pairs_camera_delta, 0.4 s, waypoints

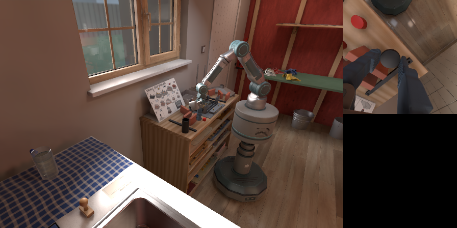R 219 39 1466, -3 91 41, -11 40 -91, 46. Base. Camera 822, 1 -88 -48

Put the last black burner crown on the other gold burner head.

position x=+14 y=-93 z=+13 rotation rx=+0.0 ry=+2.4 rz=+1.0 grip=-10 | base forward=+0 left=+0 turn_left=+0.0
